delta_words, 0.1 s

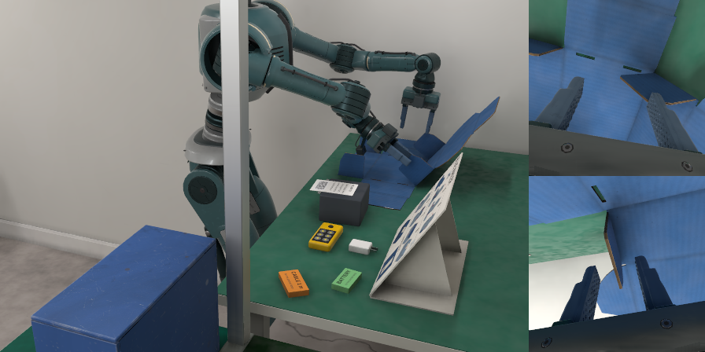R 423 671 1729, 74 49 -46, 49 8 87, 40. L 486 641 1940, -9 100 4, 92 10 -38, 70. Base. Camera 753, 0 39 92, 100 0 0

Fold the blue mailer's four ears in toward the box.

R left 45 up 14 away 20 tipaway 2 ccw 1 tipleft 3 L left 4 down 8 away 1 tipaway 1 tipleft 1 open 1
